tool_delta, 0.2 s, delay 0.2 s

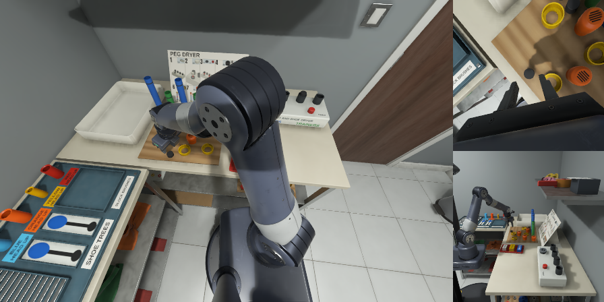R -251 547 394, -29 94 16, 50 1 87, 45. Base. Head 0 56. Camera 643, 0 83 56, 100 0 0

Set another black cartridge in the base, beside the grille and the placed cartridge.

R498500532 B500500500
